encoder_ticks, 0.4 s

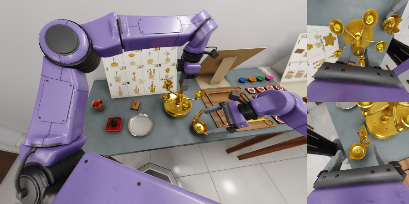R joints 111 72 76 123 109 78 -78, 397 -143 90, -10 64 -76, 99 16 0, 94. L joints 131 10 67 77 99 106 -48, 496 1 182, 0 0 -100, -95 -31 0, 43. Torso joints 608. Base. Head 18 52. Camera 122 23 497, 59 19 -79, 31 -95 0
3312,2870,2907,3447,3284,2935,1161,94,3538,2165,2808,2923,3170,3258,1499,43,608,0,0,2048,2251,2638

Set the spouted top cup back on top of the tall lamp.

3273,2844,2884,3460,3272,2858,1191,94,3557,2159,2782,2925,3205,3238,2196,43,608,0,0,2048,2253,2636
